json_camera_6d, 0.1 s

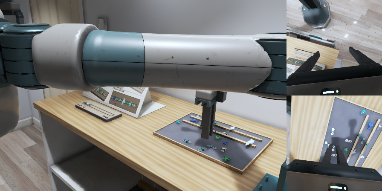R 210 124 825, 1 94 34, 59 -28 76, 19. L -553 -211 1043, 1 94 34, -94 -11 32, 128. Base. Camera 456, -1 -94 -34
{"right": {"position": [0.210, 0.124, 0.825], "rotation": [-0.809, -0.198, 0.554, 0.588, -0.282, 0.758], "gripper": 0.019}, "left": {"position": [-0.553, -0.211, 1.043], "rotation": [-0.337, 0.325, -0.884, -0.942, -0.107, 0.319], "gripper": 0.128}, "base": [0.000, 0.000, 0.000]}

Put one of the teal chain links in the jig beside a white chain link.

{"right": {"position": [0.232, 0.140, 0.813], "rotation": [-0.819, -0.187, 0.543, 0.574, -0.289, 0.766], "gripper": 0.019}, "left": {"position": [-0.553, -0.211, 1.043], "rotation": [-0.337, 0.325, -0.884, -0.942, -0.107, 0.319], "gripper": 0.128}, "base": [0.000, 0.000, 0.000]}
